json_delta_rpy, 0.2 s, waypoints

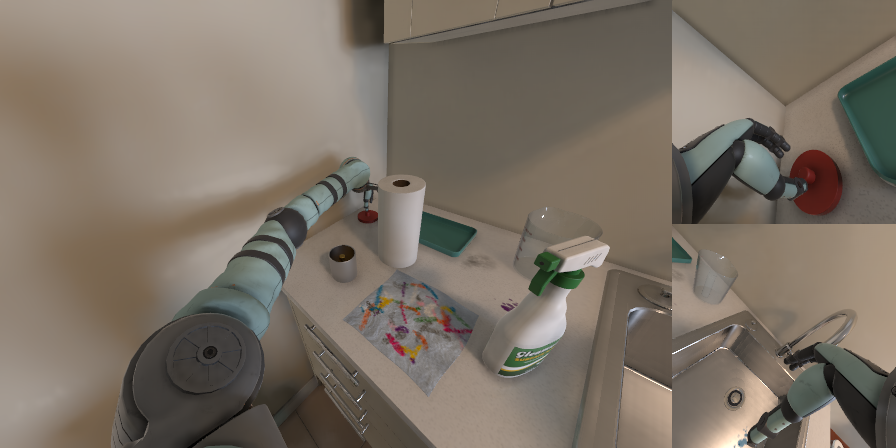R 488 -275 1163, 0 0 -100, 100 0 0, 81, tips 13 -10 103, 18 89 104, 3 90 105. L 673 557 967, 7 4 -100, -87 -49 -8, 40, tips 13 -13 104, 18 -65 105, 3 -66 105. Base. Head 48 28. Camera 131 68 1373, 51 66 -55, 74 -67 -11

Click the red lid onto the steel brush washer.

{"right": {"position": {"x": -0.1, "y": 0.1, "z": 0.0}}, "left": {"position": {"x": -0.5, "y": 0.0, "z": -0.9}, "rotation": {"roll": 0.0, "pitch": 0.0, "yaw": -0.1}, "thumb": {"thumb_x": 0.1, "thumb_y": -1.4, "thumb_z": 0.0}, "index": {"index_x": 0.0, "index_y": 1.4, "index_z": 0.0}, "middle": {"middle_x": 0.0, "middle_y": 1.5, "middle_z": 0.0}}, "base": {"forward": 0.0, "left": -0.1, "turn_left": 0.0}, "head": {"pan": -0.1, "tilt": 0.0}}
